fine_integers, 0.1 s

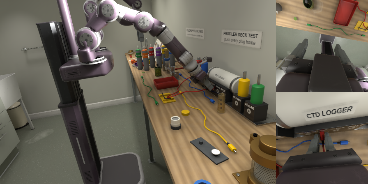R 649 -219 907, 60 2 -80, 4 -100 0, 22. L 362 201 1169, 0 0 -100, 0 -100 0, 94. Base. Camera 187 -1103 1293, 7 93 -36, 98 -13 -13
64897,-21946,90724,-29727,-538,-9833,2241,36150,20078,116950,-31411,3,15,9400,0,0,0

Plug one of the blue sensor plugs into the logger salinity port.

64790,-21918,91305,-29722,-265,-9948,2941,36182,20068,116938,-31407,2,5,9400,12,-8,3
